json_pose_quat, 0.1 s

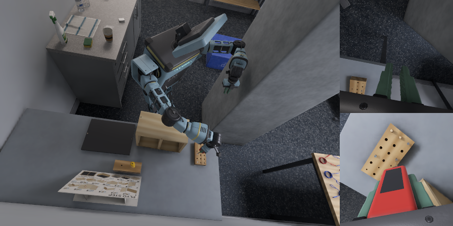R 623 -188 957, -1 0 -100, 5 -100 0, 42. L 435 233 1096, 15 0 -99, 70 71 10, 14. Base. Camera 583 -723 2058, -26 43 -87, 67 72 15
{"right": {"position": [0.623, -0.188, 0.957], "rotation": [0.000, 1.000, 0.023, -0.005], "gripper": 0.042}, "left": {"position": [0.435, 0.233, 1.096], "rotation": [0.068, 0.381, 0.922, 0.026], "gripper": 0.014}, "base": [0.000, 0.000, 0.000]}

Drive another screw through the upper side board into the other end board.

{"right": {"position": [0.623, -0.188, 0.952], "gripper": 0.032}}
